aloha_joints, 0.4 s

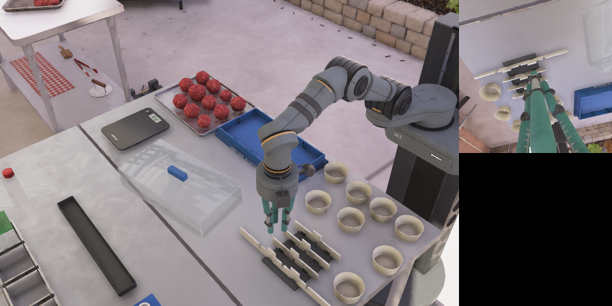R joints 22 -26 47 62 -25 85 -49, 665 -23 145, -2 0 -100, 48 -88 -1, 26. Torso joints 784. Base. Camera 1218 541 1092, -44 -60 -66, -78 62 -5
[0.376, -0.450, 0.814, 1.089, -0.432, 1.491, -0.859, 0.20, 0.784, 0.000, 0.000, 0.000]

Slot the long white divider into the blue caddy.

[0.341, -0.434, 0.932, 1.025, -0.401, 1.410, -0.850, 0.20, 0.784, 0.000, 0.000, 0.000]
